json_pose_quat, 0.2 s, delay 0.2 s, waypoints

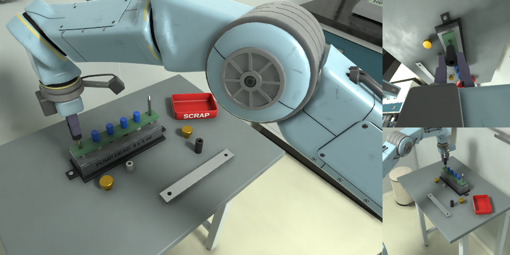R 715 235 140, 0 0 -100, 100 -10 0, 18. Camera 297 335 527, 50 -52 -69, -65 -75 8
{"arm": {"position": [0.715, 0.235, 0.140], "rotation": [0.000, 0.741, 0.672, 0.000], "gripper": 0.018}}

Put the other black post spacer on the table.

{"arm": {"position": [0.715, 0.235, 0.185], "rotation": [0.001, 0.740, 0.672, 0.000], "gripper": 0.000}}
